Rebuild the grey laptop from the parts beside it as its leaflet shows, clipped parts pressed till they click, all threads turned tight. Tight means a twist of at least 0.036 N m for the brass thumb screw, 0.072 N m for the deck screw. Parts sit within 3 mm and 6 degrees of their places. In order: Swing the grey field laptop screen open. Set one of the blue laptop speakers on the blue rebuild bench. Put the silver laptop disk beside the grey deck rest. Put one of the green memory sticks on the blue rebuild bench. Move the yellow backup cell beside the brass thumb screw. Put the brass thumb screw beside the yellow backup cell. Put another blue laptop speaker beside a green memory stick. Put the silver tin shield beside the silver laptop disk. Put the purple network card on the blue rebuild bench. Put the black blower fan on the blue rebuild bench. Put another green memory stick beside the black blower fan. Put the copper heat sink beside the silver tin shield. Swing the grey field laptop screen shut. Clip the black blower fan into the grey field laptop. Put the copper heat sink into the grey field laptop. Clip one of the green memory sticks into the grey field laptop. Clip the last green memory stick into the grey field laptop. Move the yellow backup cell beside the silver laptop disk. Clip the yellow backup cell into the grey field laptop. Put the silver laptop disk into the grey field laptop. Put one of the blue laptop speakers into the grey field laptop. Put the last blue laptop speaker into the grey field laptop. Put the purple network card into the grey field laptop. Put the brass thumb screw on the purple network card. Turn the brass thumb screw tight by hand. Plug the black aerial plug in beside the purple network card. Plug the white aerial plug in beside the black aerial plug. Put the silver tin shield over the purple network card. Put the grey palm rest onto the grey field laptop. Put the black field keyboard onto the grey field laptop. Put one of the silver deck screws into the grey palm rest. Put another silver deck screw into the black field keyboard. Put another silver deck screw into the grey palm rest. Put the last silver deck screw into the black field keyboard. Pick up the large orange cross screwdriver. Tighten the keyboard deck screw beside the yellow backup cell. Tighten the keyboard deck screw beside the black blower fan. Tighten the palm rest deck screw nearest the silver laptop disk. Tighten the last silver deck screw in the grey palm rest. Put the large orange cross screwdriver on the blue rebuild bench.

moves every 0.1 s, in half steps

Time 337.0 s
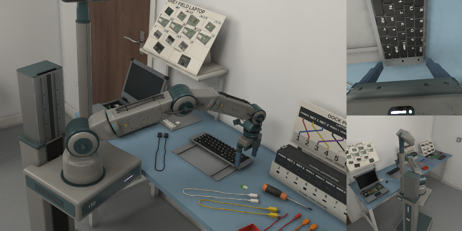C529 R603742600501600500573500568109e524657571

R500504500
R500508500
R498514499501500503500
R498518499
R501518498
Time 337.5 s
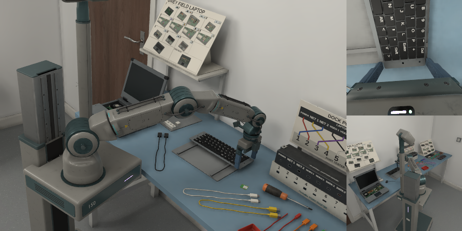C529 R603745600499600500573501568109e525659571

R500512500
R500508500
R500506500
R500504500
hold
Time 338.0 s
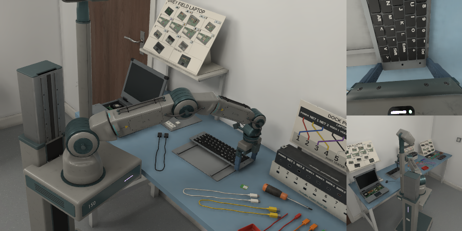C529 R604747600500600500573500569109e525661571

R498500499500500500480
hold
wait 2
R500498500
R500494500
R500484500
